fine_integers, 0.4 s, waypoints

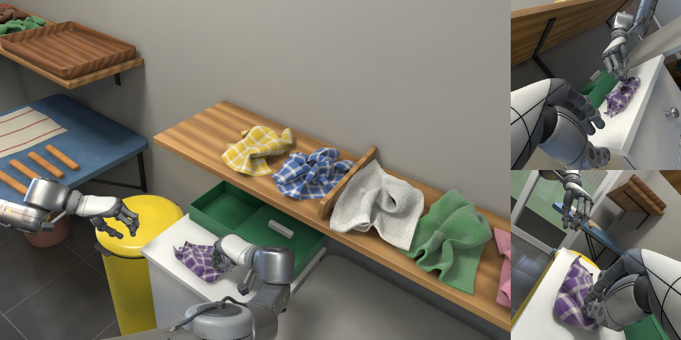R 707 -68 780, 1 37 -93, 4 93 37, 0, tips 19 50 132, 26 59 135, 7 56 134, -11 47 60. L 583 184 803, 34 -31 -89, -66 60 -46, 26, tips 15 -30 134, 25 -72 135, 7 -72 135, -11 -43 71. Base. Camera 211 -571 1637, 62 51 -60, 67 -74 7
70691,-6792,78042,631,30783,5987,0,1871,5030,13177,2567,5858,13509,664,5563,13449,-1075,4662,6004,58291,18397,80293,-11668,26329,-6348,2596,1514,-2978,13410,2536,-7188,13540,676,-7199,13502,-1082,-4298,7095,0,0,0

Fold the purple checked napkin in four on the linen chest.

70741,-6744,78210,632,30781,5984,0,1966,6310,12590,2332,4886,13116,599,4749,13002,-1071,4586,6057,58336,18374,80290,-11700,26370,-6336,2525,1500,-2990,13409,2534,-7085,13541,677,-7237,13523,-1084,-4333,7051,-18,2,2
